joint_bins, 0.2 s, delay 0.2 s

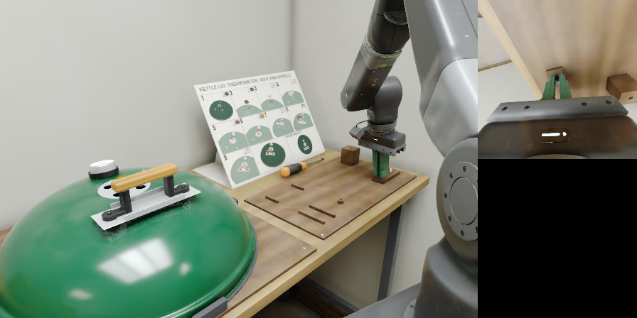R joints 28 58 75 -11 42 63, 541 -362 26, 2 -15 -99, 99 11 0, 8. Torso joints 439. Camera -78 359 410, 84 -40 -36, -44 -90 -2

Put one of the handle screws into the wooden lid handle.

122 114 131 129 139 130 1 128
